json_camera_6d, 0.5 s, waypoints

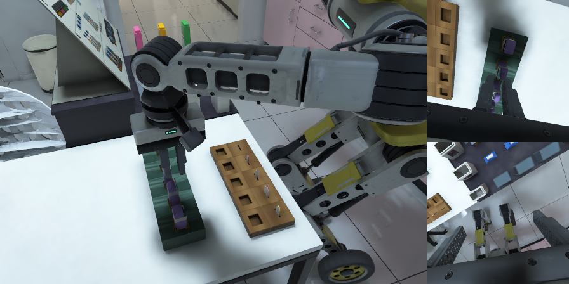R 37 -406 769, 1 75 67, -2 -67 75, 110. L -71 48 556, 1 74 67, -95 22 -23, 15. Base. Camera 541, -1 -75 -67
{"right": {"position": [0.037, -0.406, 0.769], "rotation": [-1.000, 0.019, -0.008, -0.019, -0.665, 0.746], "gripper": 0.110}, "left": {"position": [-0.071, 0.048, 0.556], "rotation": [0.317, 0.631, -0.708, -0.948, 0.220, -0.228], "gripper": 0.015}, "base": [0.000, 0.000, 0.000]}

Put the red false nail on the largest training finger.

{"right": {"position": [0.037, -0.406, 0.769], "rotation": [-1.000, 0.018, -0.008, -0.019, -0.665, 0.746], "gripper": 0.110}, "left": {"position": [0.091, 0.068, 0.615], "rotation": [0.318, 0.630, -0.709, -0.948, 0.219, -0.230], "gripper": 0.015}, "base": [0.000, 0.000, 0.000]}
